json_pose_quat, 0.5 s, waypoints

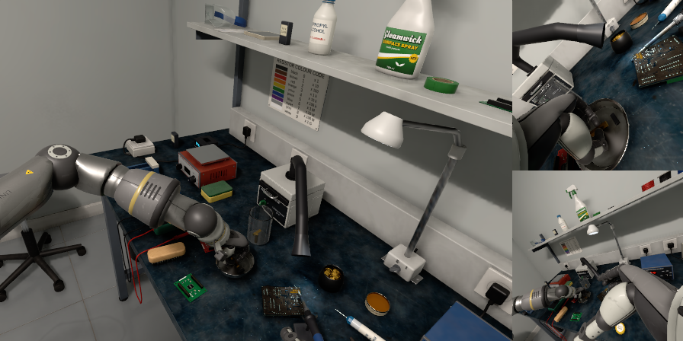R 519 -162 355, -4 90 -44, 100 4 -2, 81, tips 13 -10 103, 18 89 104, 3 90 105, -11 90 102, -24 88 86. L 771 202 17, 0 0 -100, -100 -1 0, 0, tips 14 -30 89, 16 -47 91, 6 -36 58, -8 -34 53, -17 -33 47. Camera 410 -266 646, 56 66 -50, 80 -60 10
{"right": {"position": [0.519, -0.162, 0.355], "rotation": [0.386, -0.592, -0.608, -0.361], "gripper": 0.081, "thumb": [0.013, -0.010, 0.103], "index": [0.018, 0.089, 0.104], "middle": [0.003, 0.090, 0.105], "ring": [-0.011, 0.090, 0.102], "little": [-0.024, 0.088, 0.086]}, "left": {"position": [0.771, 0.202, 0.017], "rotation": [0.001, -0.711, 0.703, 0.001], "gripper": 0.000, "thumb": [0.014, -0.030, 0.089], "index": [0.016, -0.047, 0.091], "middle": [0.006, -0.036, 0.058], "ring": [-0.008, -0.034, 0.053], "little": [-0.017, -0.033, 0.047]}}

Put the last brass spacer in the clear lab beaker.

{"right": {"position": [0.519, -0.162, 0.356]}, "left": {"position": [0.804, 0.216, 0.088], "thumb": [0.015, -0.033, 0.089], "index": [0.016, -0.044, 0.090], "middle": [0.006, -0.037, 0.056], "ring": [-0.008, -0.035, 0.050], "little": [-0.017, -0.034, 0.046]}}
